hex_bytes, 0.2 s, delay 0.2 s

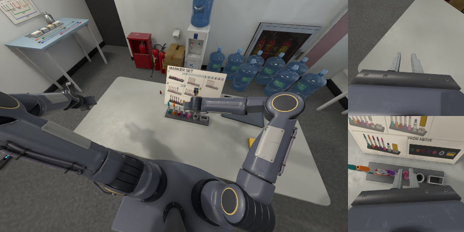R 117 629 497, 2 82 57, 100 0 -3, 14. L -510 555 466, -19 79 58, 95 0 32, 26. Base. Head 14 56. Camera 761, 0 83 56, 100 0 0

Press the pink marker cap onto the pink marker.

800800800800800800C4D800800800800800800C37800800800800800
